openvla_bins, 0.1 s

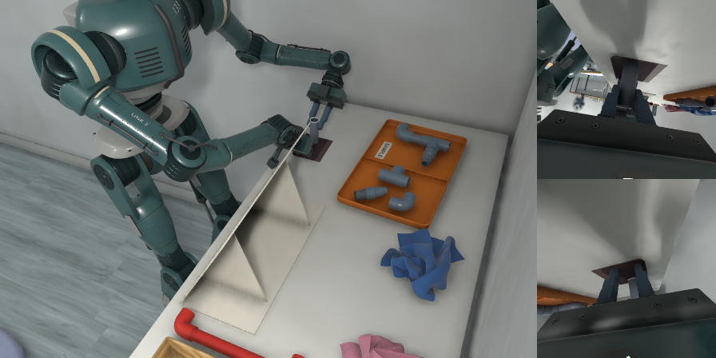R 105 -83 1485, 36 23 90, -86 -30 42, 28. L 144 -168 1515, -38 92 -9, 84 31 -44, 26. Base. Camera 1726, -7 -75 -66

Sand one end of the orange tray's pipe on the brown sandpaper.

128 128 128 128 128 128 65 128 128 127 128 128 128 1 128 128 128
